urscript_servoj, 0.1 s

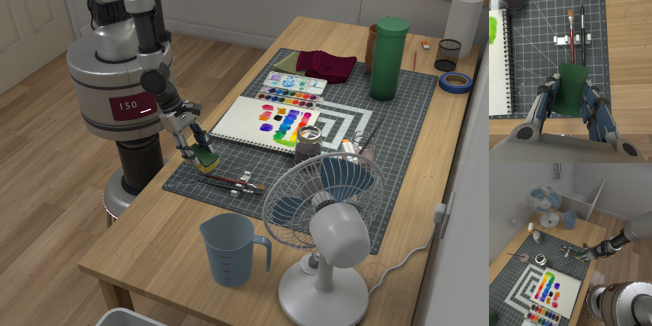R joints -9 43 129 121 18 40, 443 133 87, 25 31 -92, 50 -85 -15, 46. Torso joints 62. Camera 1621 -114 1032, -73 24 -64, 34 94 -4
servoj([-0.1532, 0.7480, 2.2468, 2.1164, 0.3164, 0.6964])
rq_move(157)
set_torso([0.062])

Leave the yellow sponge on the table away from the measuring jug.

servoj([-0.0357, 0.7720, 2.1435, 1.8221, 0.2933, 0.9747])
rq_move(161)
